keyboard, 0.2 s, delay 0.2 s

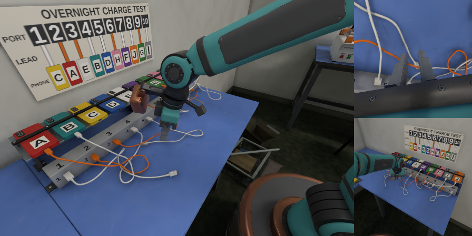R -49 352 388, -26 97 0, -2 0 -100, 21. Camera 403, -1 59 80, 100 2 0

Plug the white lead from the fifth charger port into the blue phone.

> d1 w4 q5 j2
